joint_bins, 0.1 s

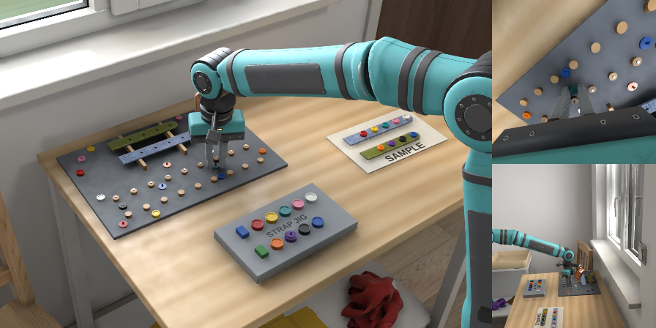R joints 4 12 102 0 65 39, 748 -53 21, 0 0 -100, 69 73 0, 15. Base. Camera 91 809 923, 43 -64 -64, -81 -59 4

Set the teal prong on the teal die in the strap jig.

128 128 127 128 129 128 1 128 128 128
